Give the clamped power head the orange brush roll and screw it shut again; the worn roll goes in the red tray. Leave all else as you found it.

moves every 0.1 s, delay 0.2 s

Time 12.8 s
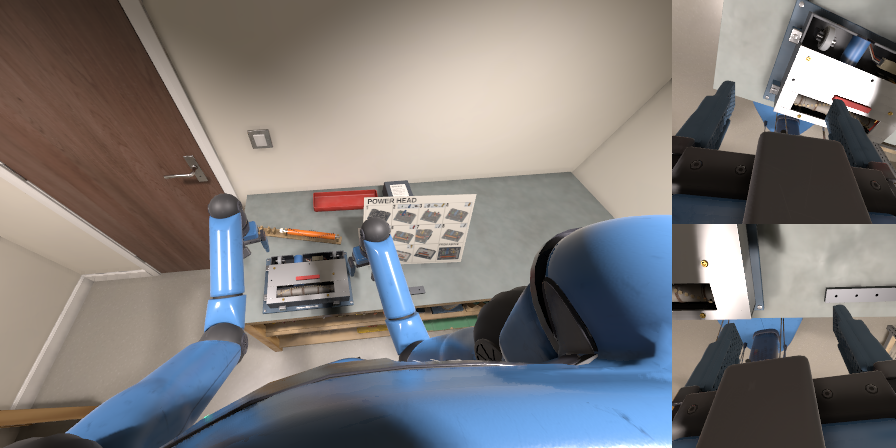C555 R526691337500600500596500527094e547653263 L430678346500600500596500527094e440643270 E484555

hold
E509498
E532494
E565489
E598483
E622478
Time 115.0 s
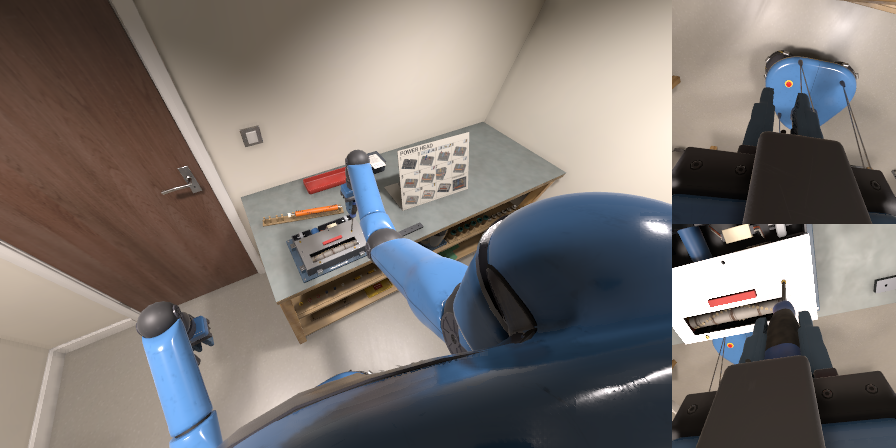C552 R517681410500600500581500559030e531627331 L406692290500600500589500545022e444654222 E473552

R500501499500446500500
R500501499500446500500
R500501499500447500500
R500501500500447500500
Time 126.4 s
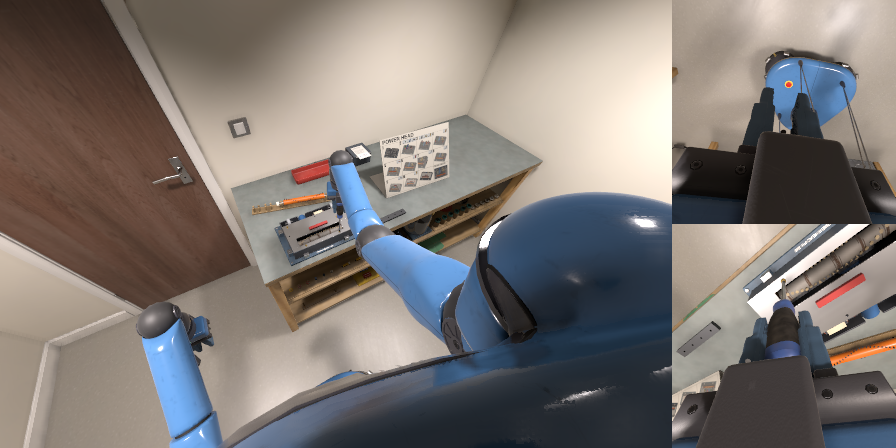C552 R504681409500600500400500496030e525624332 L406692290500600501589500545022e444654222 E473552

R500494500499501501500
R500485500499505501500
R500485500500521500500
R499491500500538499500
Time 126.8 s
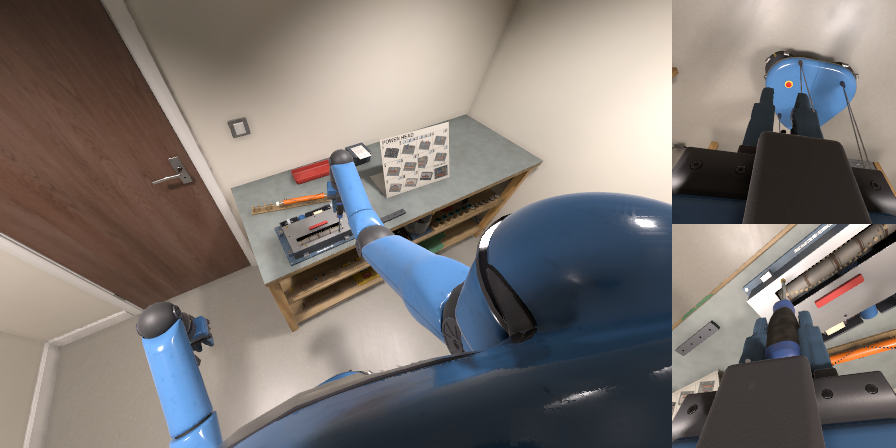C552 R504678408499600499400499499030e525624332 L406692289500600500589500545022e444654222 E473552

R499496499500547500500
R499497499500550500500
R499499499500551500500
R499499501500551500500
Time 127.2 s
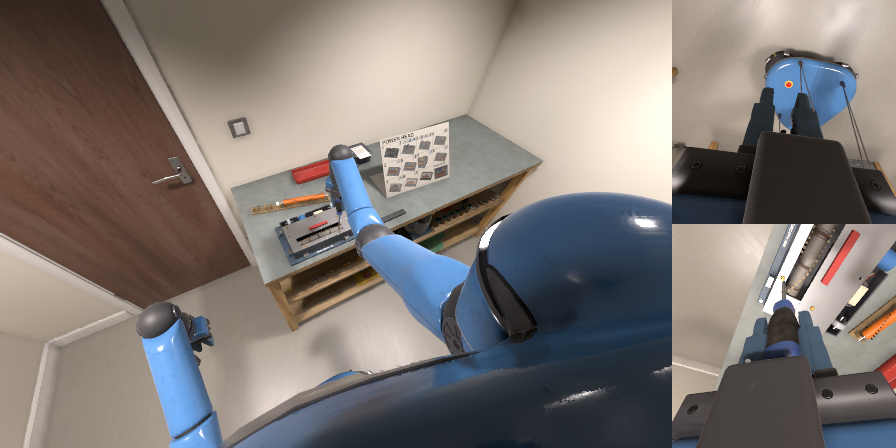C552 R504676409500600500421500561030e525624332 L406692289500600500589500545022e444654222 E473552

R499500500500552500500
R499500500500552500500
R498499499499552500500
R498499499499553500500
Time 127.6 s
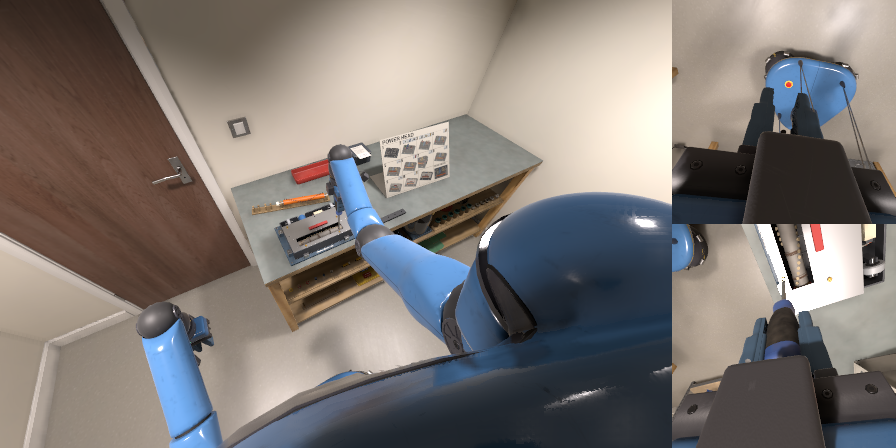C552 R503676408500600500487500599030e524624332 L406692289500600500589500545022e444654222 E473552

R499499500500553500500
R499500500500552500500
R499500500500552500500
R499499499500553500500
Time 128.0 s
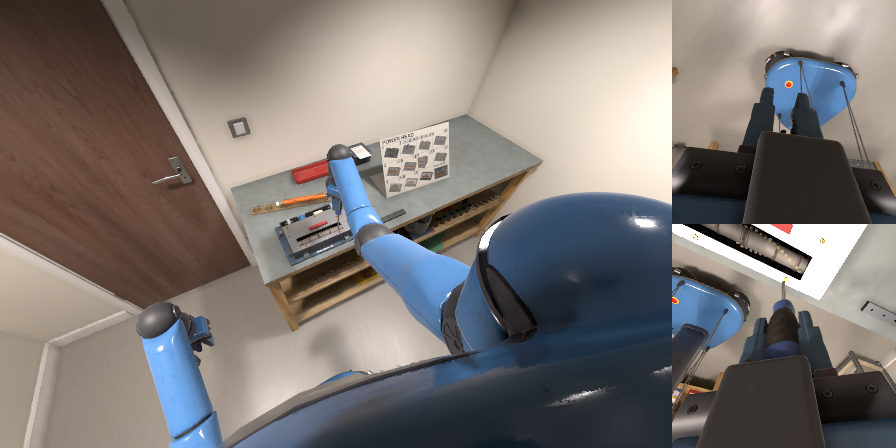C552 R502676409500600499563501578030e524624332 L406692289500600500589500545022e444654222 E473552

R499499499500553500500
R499500499500552500500
R499499500500552500500
R499499500500553500500
